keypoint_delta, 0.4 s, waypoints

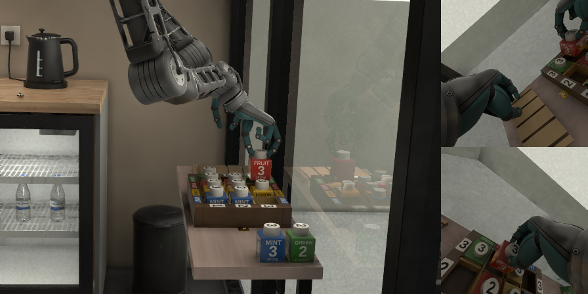R 122 435 1876, 7 100 0, 99 -7 7, 27, tips 14 26 124, 24 67 126, 6 69 125, -11 43 56. L 35 418 2132, 0 100 0, -100 0 9, 20, tips 15 -29 124, 24 -64 125, 6 -64 125, -10 -40 66. Base. Camera 582, 1 22 97, 100 -4 0

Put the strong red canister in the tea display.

R499512499515499501487501499t501513497i499494499m500493498r500500500 L500500500496500500504500499t500500500i500500500m499500500r500500500 B500501500
